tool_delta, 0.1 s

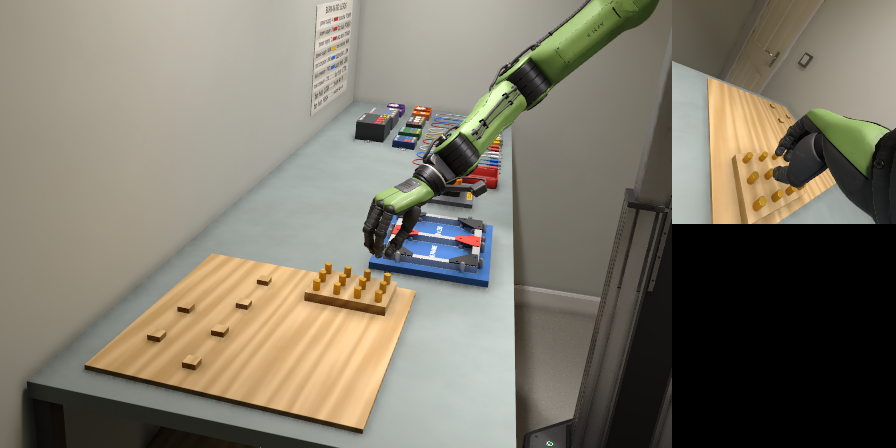R 119 486 1144, -26 96 -13, -79 -29 -54, 15, tips 15 32 125, 24 61 126, 6 62 125, -10 40 66. Base. Camera 592, 3 36 93, 100 -7 0

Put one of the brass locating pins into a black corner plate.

R512508516509498517499t500500500m500500500r500500500 B500500500
